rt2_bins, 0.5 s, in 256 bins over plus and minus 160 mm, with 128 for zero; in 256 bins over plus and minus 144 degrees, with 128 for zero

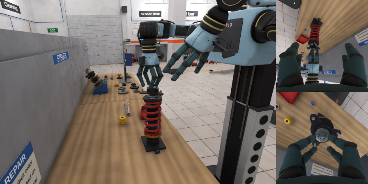R 502 45 1080, 0 0 -100, -50 86 0, 28, tips 19 -22 131, 19 22 131, -19 22 131, -19 -22 131. L 448 235 1171, 26 -46 -85, 86 50 0, 112, tips 19 66 131, 19 -66 131, -19 -66 131, -19 66 131. Base. Camera 696 687 1264, -20 -93 -31, -97 22 -3

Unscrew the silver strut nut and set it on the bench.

0 125 113 128 128 128 72 189 128 128 128 128 128 128 128 128 128 128 128 128 128 128 128 128 128 128 0 128 128 128 128 128 128 128 128 128 128 128 128 128 128 128
